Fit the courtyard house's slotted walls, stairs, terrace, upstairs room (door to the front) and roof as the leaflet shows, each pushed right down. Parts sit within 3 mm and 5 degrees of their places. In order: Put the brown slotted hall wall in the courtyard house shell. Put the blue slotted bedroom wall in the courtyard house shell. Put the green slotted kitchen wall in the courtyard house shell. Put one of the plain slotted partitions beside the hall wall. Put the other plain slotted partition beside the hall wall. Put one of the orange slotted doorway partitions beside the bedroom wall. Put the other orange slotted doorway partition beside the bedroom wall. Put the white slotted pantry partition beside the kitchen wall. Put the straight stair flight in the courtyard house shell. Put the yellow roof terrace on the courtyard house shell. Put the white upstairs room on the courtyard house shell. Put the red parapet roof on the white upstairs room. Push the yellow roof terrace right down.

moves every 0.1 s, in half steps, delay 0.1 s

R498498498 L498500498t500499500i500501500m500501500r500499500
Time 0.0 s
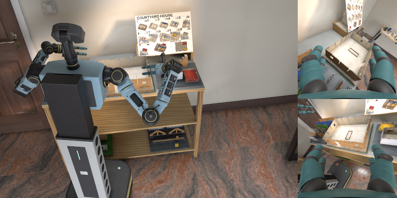C540 R491759620446554564584532544112t519434631i519566631m481566631r481434631e486772532 L370753676577542548562468429112t519566631i519434631m481434631r481566631e284780613

L492502501500500502500t500488500i500512500m500512500r500488500
L480506503499502504500t500488500i500512500m500512500r500488500
R500500498 L455512510497504508500t500489500i500511500m500511500r500489500
L428522520496506515500t500489500i500511500m500511500r500489500
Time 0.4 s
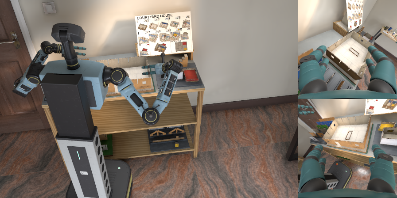C540 R491759620446554564584532544112t519434631i519566631m481566631r481434631e486772532 L368754677577544547562468428092t519554631i519445631m481445631r481555631e282780612

L403530528497506519500t500489500i500511500m500511500r500489500
L387536532495508523500t500489500i500511500m500511500r500489500e468478472
L379540533493508525500t500489500i500511500m500511500r500489500e471478478
L375540534494508527500t500489500i500511500m500511500r500489500e474474486
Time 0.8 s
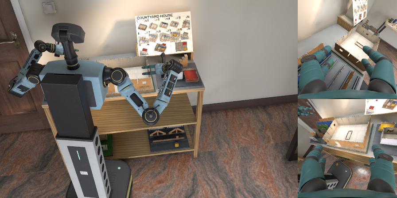C540 R491759620445554564584532544112t519434631i519566631m481566631r481434631e486772532 L351759682573553543562473426066t519540631i519458631m481458631r481542631e277776608

L374540536494508527500t500489500i500511500m500511500r500489500
L374540536494510529500t500495500i500511500m500511500r500489500
L374542536494510529500t500495500i500505500m500505500r500495500
L374542536496510529500t500498499i500501499m500501499r500499499
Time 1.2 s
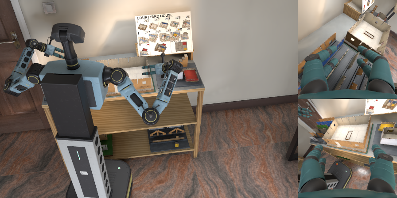C540 R491759620445554564584532544112t519434631i519566631m481566631r481434631e486772532 L331766688567565537561480424045t519531632i519469632m481469632r481531632e273772606

L374542536496508529500t500491498i500510498m500510498r500490498
L372540536496508529500t500499499i500502499m500502499r500498499
L372542534494508529500t500494499i500510498m500510498r500490498
L372542534494508529500t500503501i500498501m500498501r500502501e489462522
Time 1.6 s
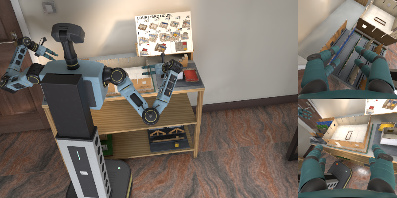C540 R491759620446554564584532544112t519434631i519566631m481566631r481434631e486772532 L313773693559574532560486421036t519526630i519474630m481474630r481527630e271767607

L373542534496508529500
L374542536496508531500
L378540535496508529500
L381540533498508529500
